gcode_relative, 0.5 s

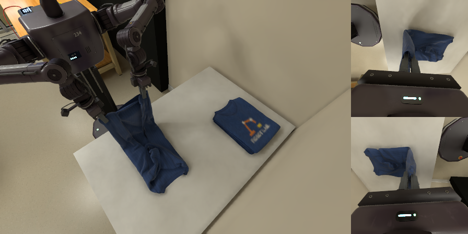R 514 -105 281, 17 14 -97, -98 1 -17, 6. L 516 118 282, 17 -14 -98, 98 -1 17, 6. Base. Camera 1039 -129 942, -40 36 -84, 67 74 0

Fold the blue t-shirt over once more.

T1 G91 G1 X29.2 Y-0.8 Z13.9 A-0.2 B-1.8 C-0.2 S7.3
T2 G91 G1 X30.2 Y-1.3 Z13.5 A-0.1 B-1.7 C-0.1 S7.5
